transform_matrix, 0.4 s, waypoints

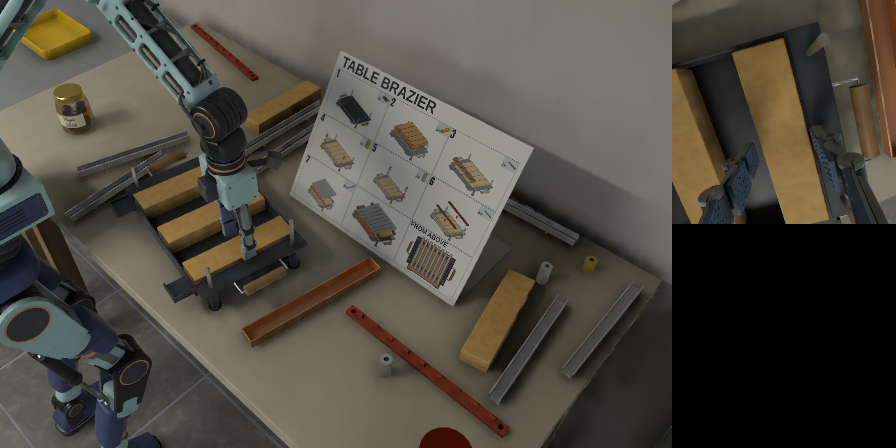R 297 -417 89, 0 0 -100, -20 -98 0, 60. Base. Camera -166 -1090 963, 51 47 -72, 68 -73 1
matrix: 0.981 -0.196 0.003 0.297 -0.196 -0.981 -0.002 -0.417 0.003 0.001 -1.000 0.089; gripper: 0.060
base: 0.000 0.000 0.000

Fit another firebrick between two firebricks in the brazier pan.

matrix: 0.980 -0.199 0.005 0.346 -0.199 -0.980 -0.003 -0.377 0.005 0.002 -1.000 0.105; gripper: 0.080
